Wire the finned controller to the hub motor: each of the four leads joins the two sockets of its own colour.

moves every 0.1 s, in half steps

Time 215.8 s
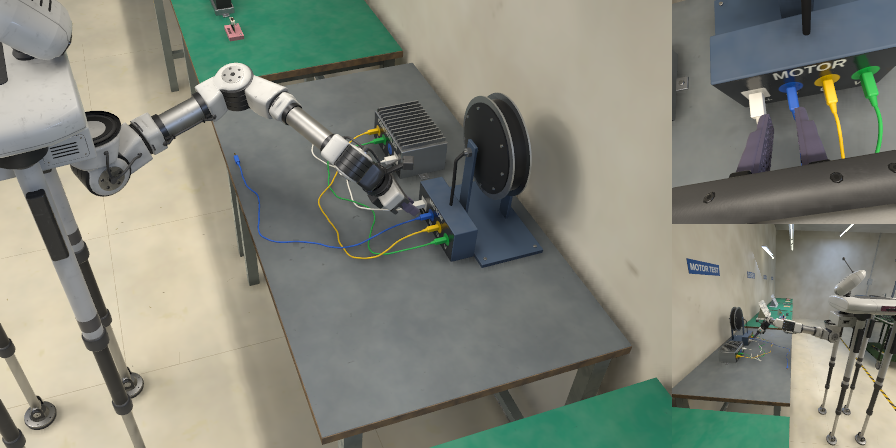C543 R543790569561576523534501406023e437733614

R398482543498468501503
R395488549501462502500
R394494552501460502500
R395498553501458502500e462498540
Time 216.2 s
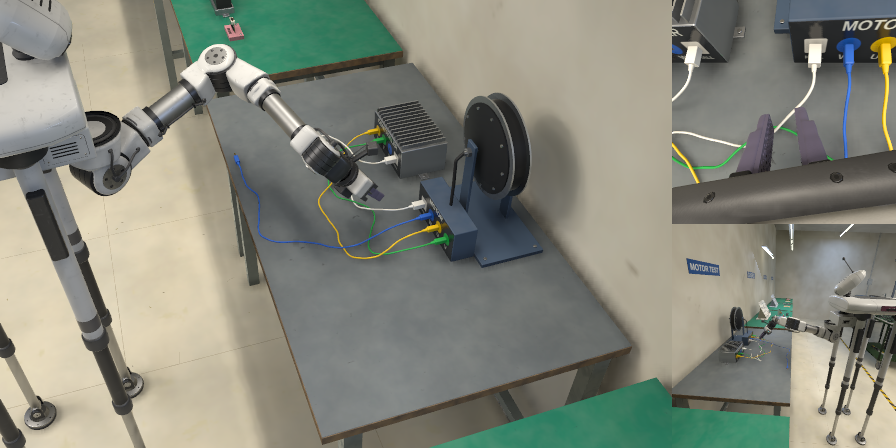C543 R518786580553576538558500418023e428726623

R396498555501458502500e463510541
R396500555498458501500
R394502556498458501500
R394504556501458502500
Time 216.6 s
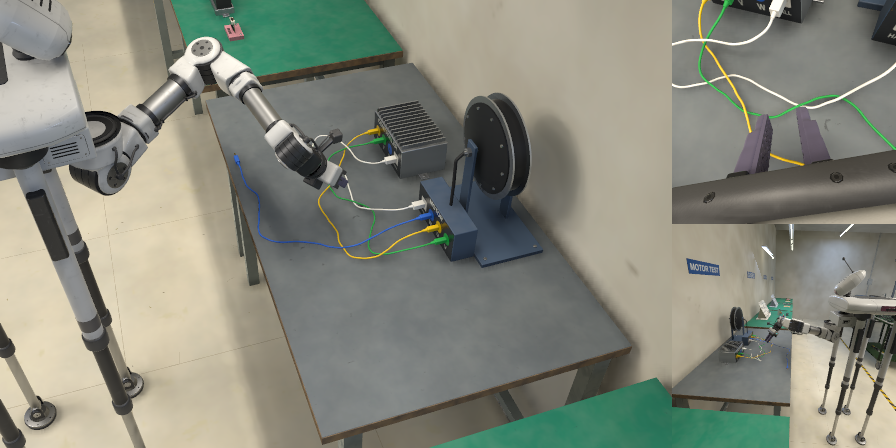C543 R496786591540576551580499439026e419726632

R395504558501460502500
R395504558501460502500e446476525
R395506558501458502500e445474524
R396508555498458501500
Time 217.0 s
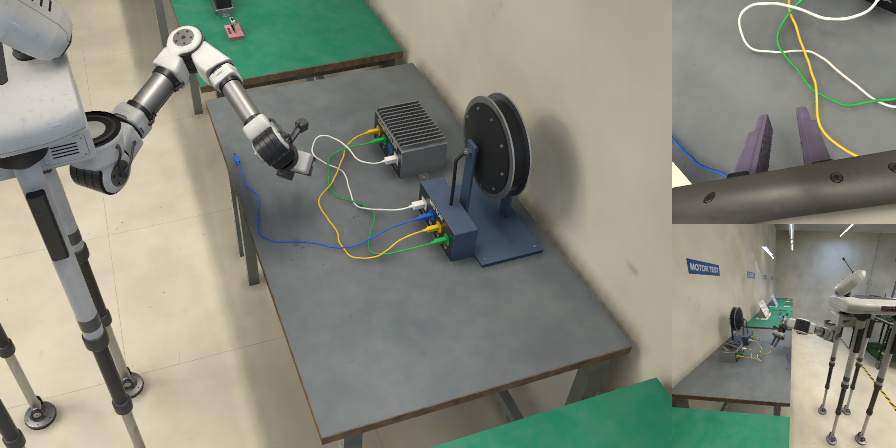C543 R476786602525576560592500462026e407722638

R397510557498458501500
R395510558501458502500
R398512556501458502500
R403514551498458501500
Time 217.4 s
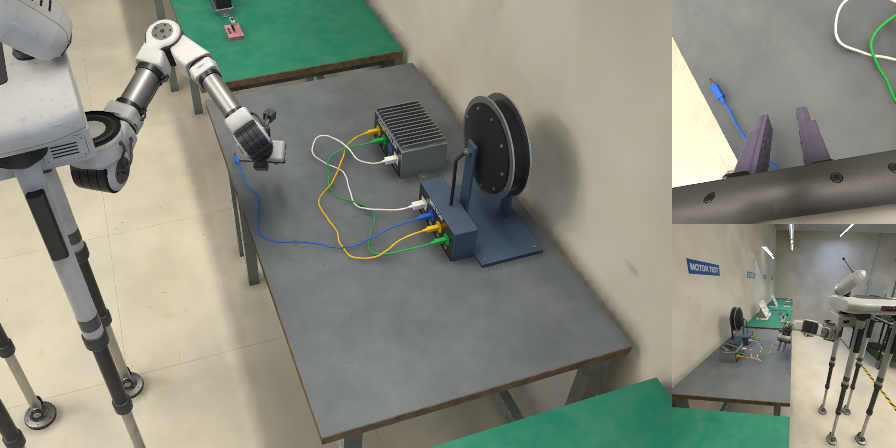C543 R451789615504576565600500495026e393722644

R413514546498458501500
R430512538500460500500
R446512530501464502500
R463514521501472502500
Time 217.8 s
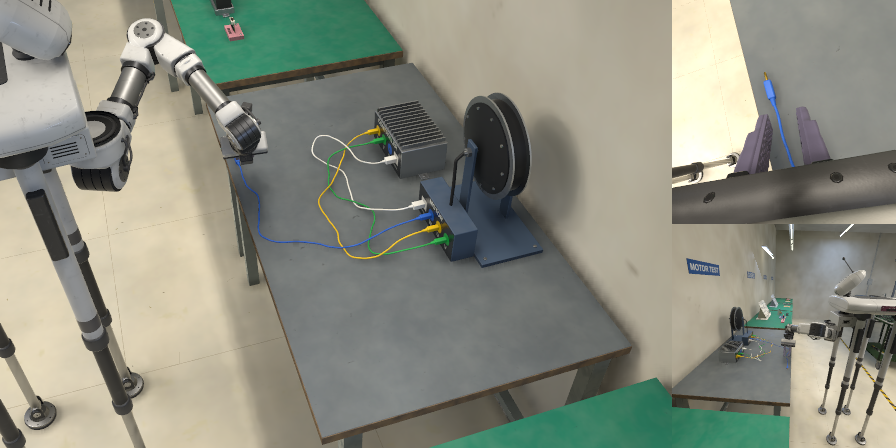C543 R436791623487577563598499521026e381723648

R479512513500480500500e494490496
R491506505500490500500
R498500501
hold
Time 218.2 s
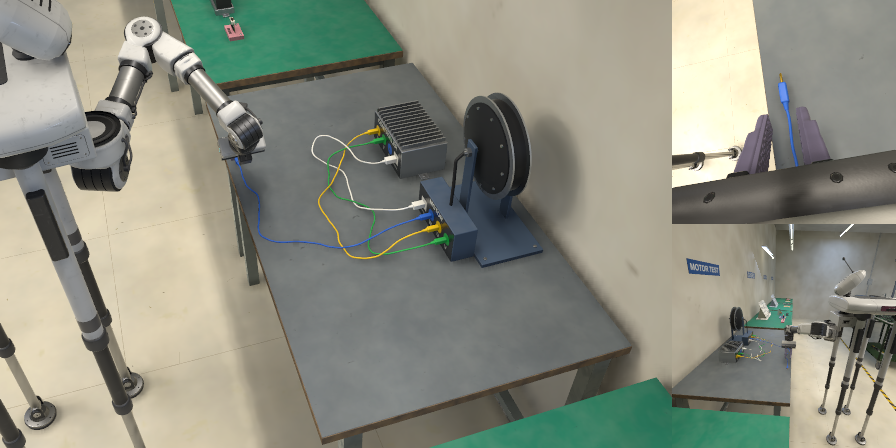C543 R432793625479577561595500532026e381722647

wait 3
R501500502
R502500504
hold
hold
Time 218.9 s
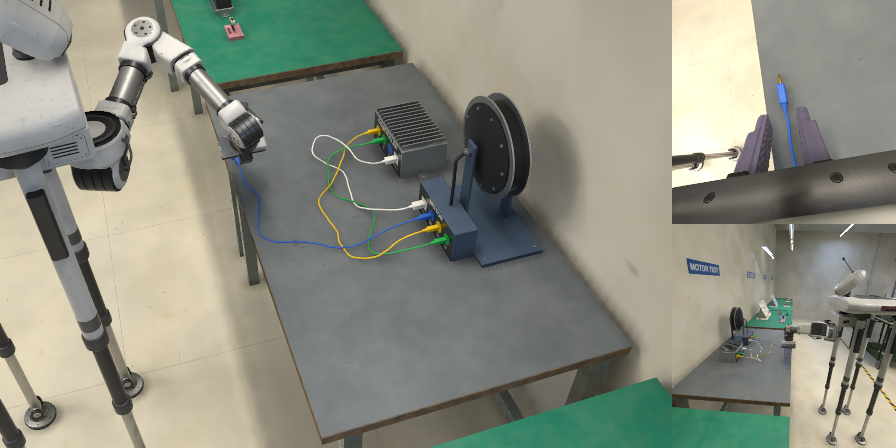C543 R433793626479577561595500532026e380722647

R495506512
R490514525
R485526537
R483536542500502500500
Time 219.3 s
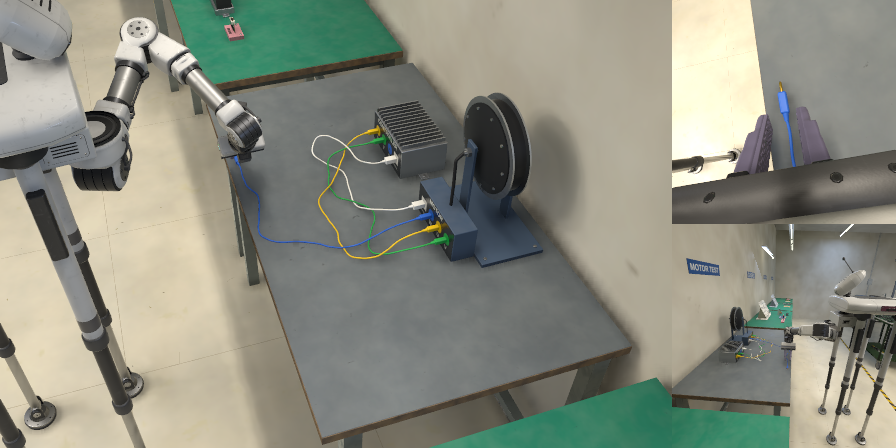C543 R431796631479577561595500532026e376723648

R487540536
R491536527
R495528516
R497520508
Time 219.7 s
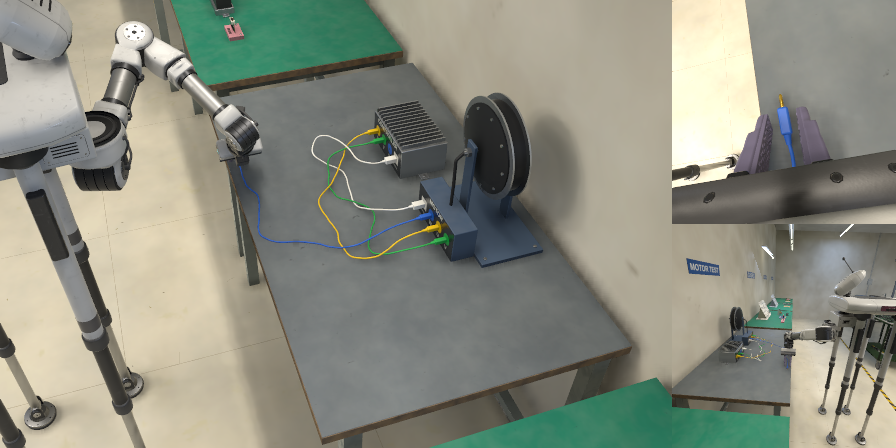C543 R429803637480577561595500532026e372726650

R499510503
hold
hold
R500500500500500500473
hold
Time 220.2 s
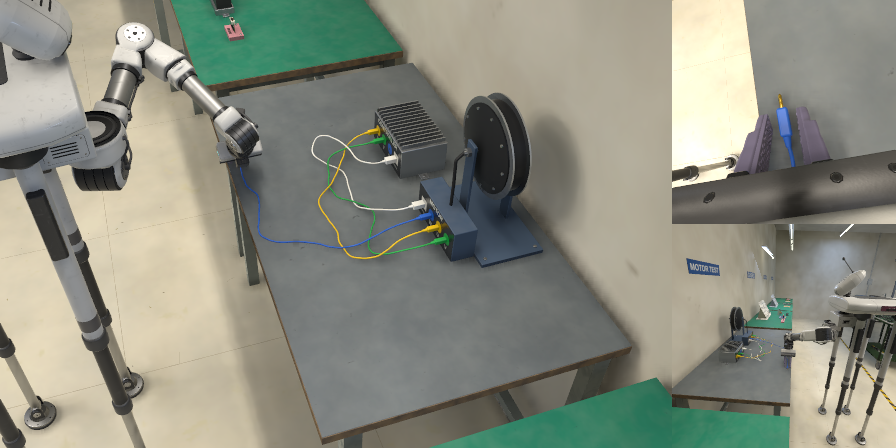C543 R428805637480577561595500532026e372727650

hold
hold
hold
hold
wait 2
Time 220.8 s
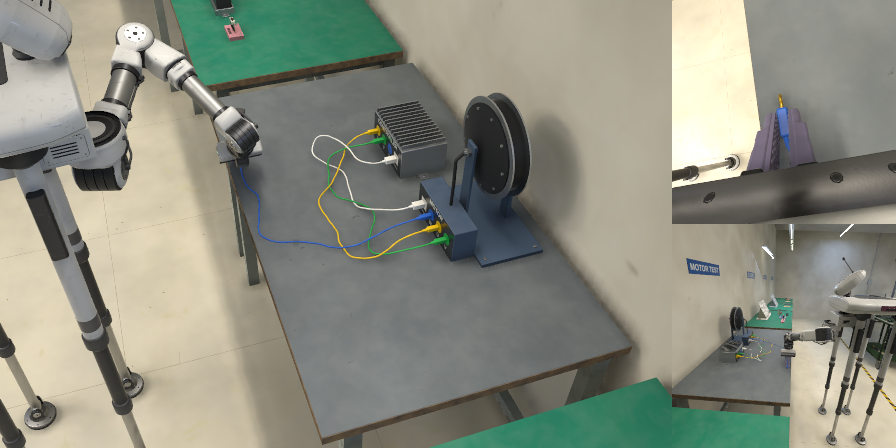C543 R428805637480577561595500532010e372727650

R500490500500502500500
R504478500500506500500
R513464500500516500500
R526456498500526500500
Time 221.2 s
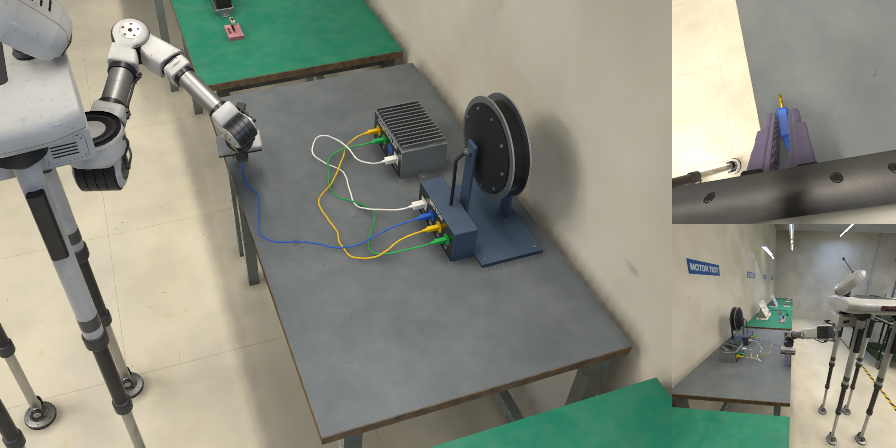C543 R430799637485577562597500523010e371724649

R548452498500534500500
R570456496500536500500
R583464496500536500500
R591472494500536500500
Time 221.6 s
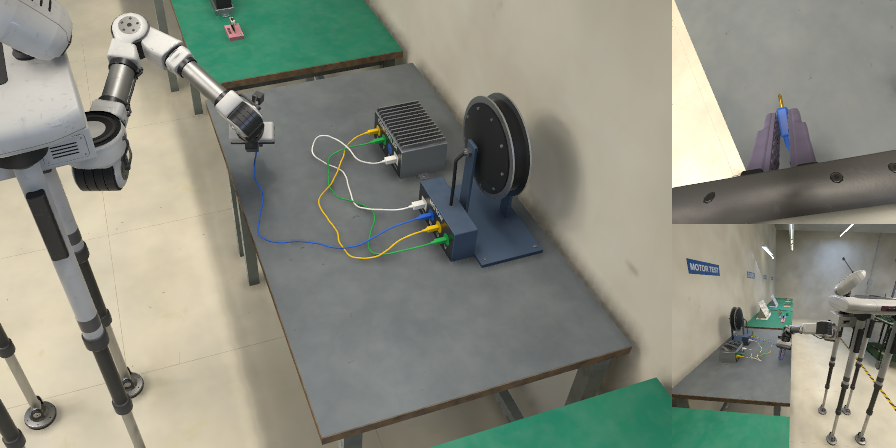C543 R446791636501577564600501497010e373719647

R593480493500538500500e534520505
R595484492501538497500e532538511
R595488492501536497500e535534507
R595490492500536500500e536516500
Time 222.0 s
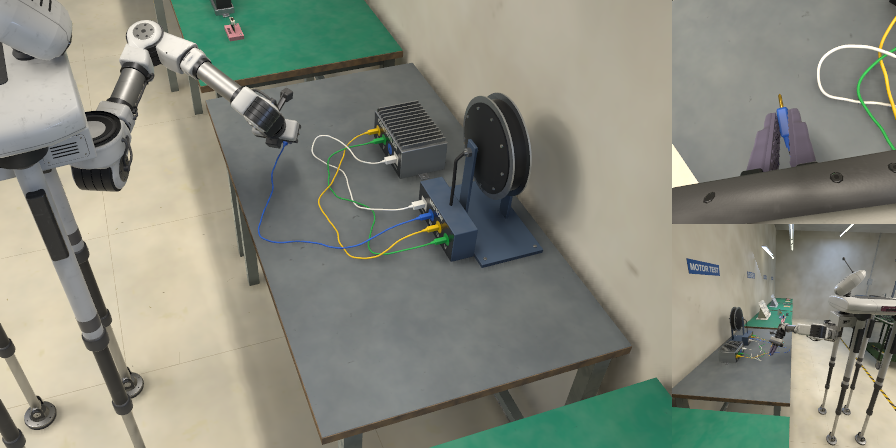C543 R466787635519577561595500470010e381724648

R595494492500538500500e534508496
R595496492499538498500
R595498492499536498500
R594500495500536500500
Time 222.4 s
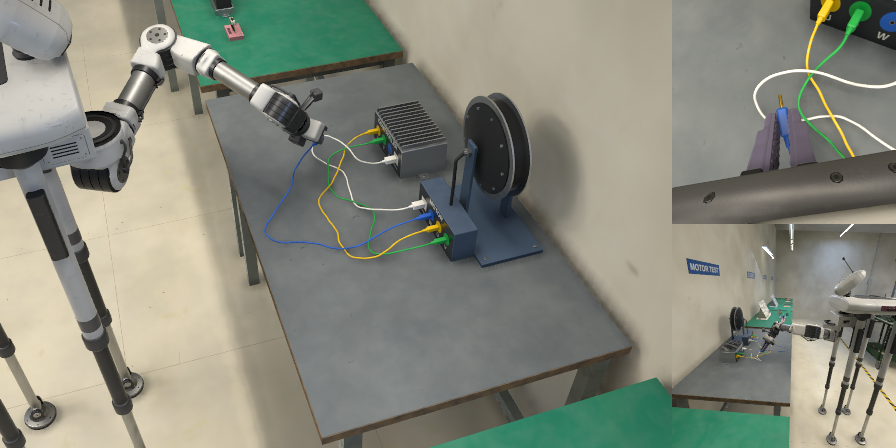C543 R487786633535577554584501445010e389727647

R594504495500538500500
R594506495499538498500
R591510494499536498500
R586516497499536498500
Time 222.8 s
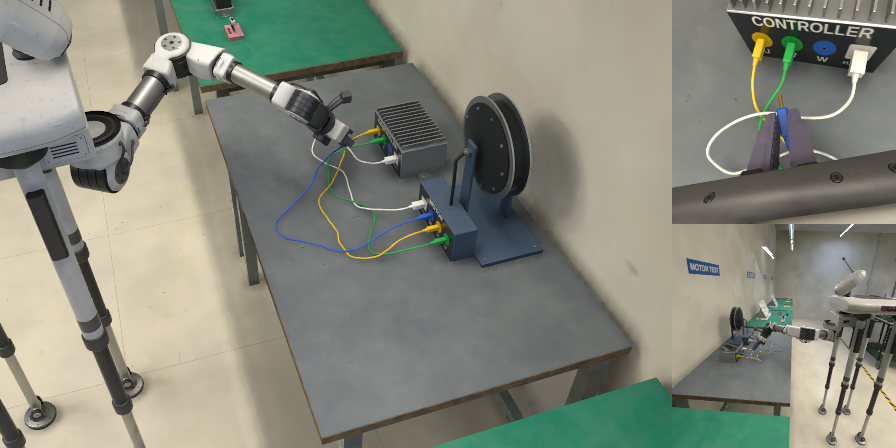C543 R507788632548577542566500425010e397731646

R576520500501538497500
R564522499501538497500
R549524500499536498500
R536524500500534500500
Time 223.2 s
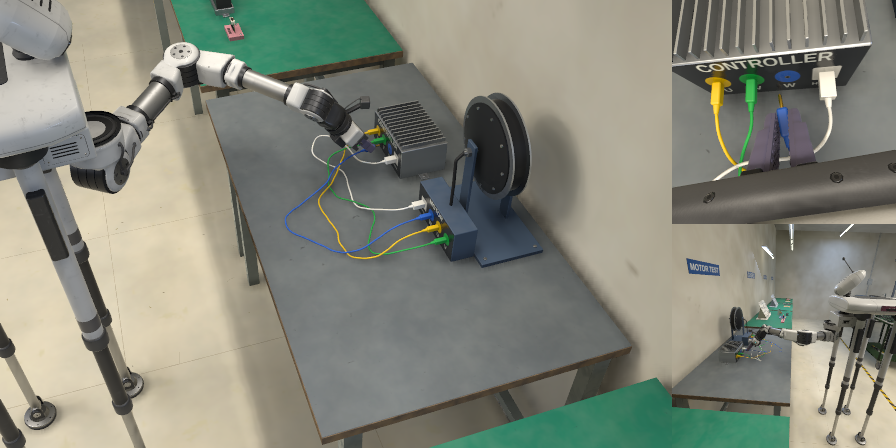C543 R519792632557576529545500411010e401738646

R521520503500528500500
R512516501500518500500
R504510500499510498500
hold
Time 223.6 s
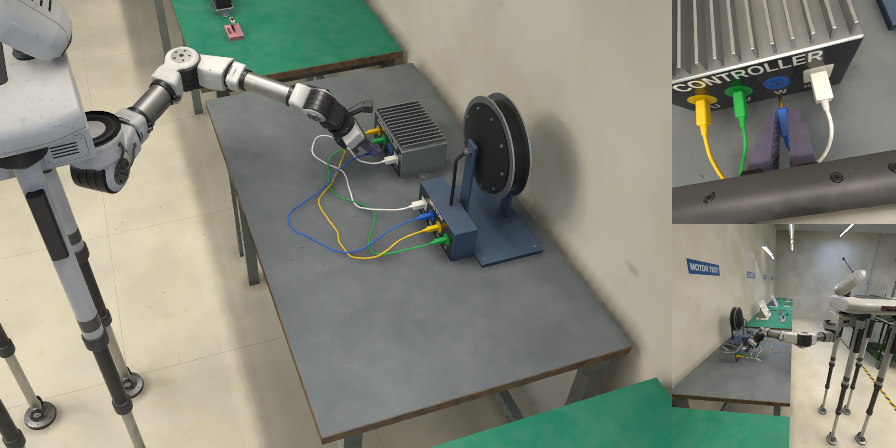C543 R522795632561576520531500405010e401742647

R500500500500500500500
hold
R501500502
R509500504
